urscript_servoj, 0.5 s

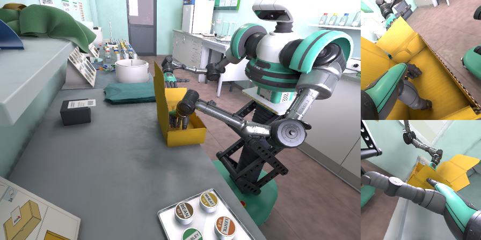R joints 18 42 1 96 96 -90 -72, 443 -257 843, 4 31 -95, 12 94 31, 96, tips 122 1 32, 26 142 100, 4 152 104, -18 144 97, -39 122 87. L joints 45 22 -40 89 69 -81 -55, 489 29 797, 3 -1 -100, 5 100 -1, 77, tips 15 -1 125, 21 -93 125, 4 -93 125, -12 -94 122, -28 -93 108. Torso joints 224. Base. Camera 733 662 1244, -31 -81 -50, -95 32 7
servoj([0.3125, 0.7272, 0.0245, 1.6809, 1.6766, -1.5780, -1.2500]) # right
rq_move(0) # right
set_thumb([0.122, 0.001, 0.032]) # right
set_index([0.026, 0.142, 0.100]) # right
set_middle([0.004, 0.152, 0.104]) # right
set_ring([-0.018, 0.144, 0.097]) # right
set_little([-0.039, 0.122, 0.087]) # right
servoj([0.7895, 0.3884, -0.6991, 1.5456, 1.2096, -1.4174, -0.9587]) # left
rq_move(50) # left
set_thumb([0.015, -0.001, 0.125]) # left
set_index([0.021, -0.093, 0.125]) # left
set_middle([0.004, -0.093, 0.125]) # left
set_ring([-0.012, -0.094, 0.122]) # left
set_little([-0.028, -0.093, 0.108]) # left
set_torso([0.224])
set_base([0.000, 0.000, 0.0000])

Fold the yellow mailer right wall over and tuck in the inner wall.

servoj([0.4024, 0.6974, -0.0411, 1.6062, 1.6881, -1.6193, -1.2985]) # right
set_thumb([0.122, 0.001, 0.031]) # right
set_index([0.026, 0.142, 0.098]) # right
set_middle([0.004, 0.153, 0.102]) # right
set_ring([-0.018, 0.145, 0.097]) # right
set_little([-0.039, 0.123, 0.085]) # right
servoj([0.7826, 0.3809, -0.7089, 1.5142, 1.2046, -1.4078, -0.9769]) # left
rq_move(36) # left
set_thumb([0.015, -0.002, 0.125]) # left
set_middle([0.003, -0.105, 0.126]) # left
set_little([-0.027, -0.094, 0.107]) # left
set_base([0.000, 0.000, -0.0001])
